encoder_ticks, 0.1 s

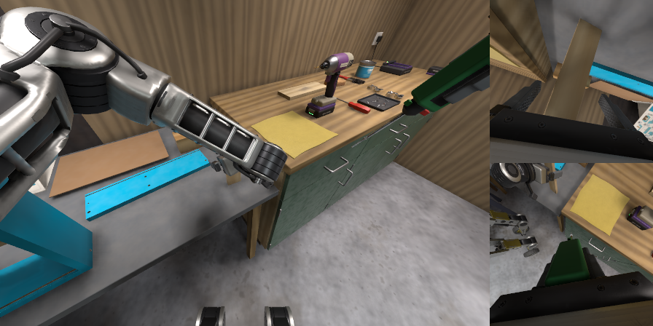R joints 125 74 -90 96 117 -99 131, 409 -343 363, 25 35 -90, 96 -21 18, 42. L joints 106 -1 -122 101 -124 96 -36, 497 46 142, 74 42 -52, -55 82 -12, 110. Torso joints 384. Base. Head 0 44. Camera 122 0 461, 72 0 -70, 0 -100 0
3469,2894,1023,3141,3374,920,3534,42,3252,2039,658,3201,636,3136,1642,110,384,0,0,2048,2048,2550

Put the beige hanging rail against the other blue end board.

3470,2893,1024,3140,3374,919,3534,31,3252,2096,746,3161,724,3136,1691,110,384,0,0,2048,2048,2549
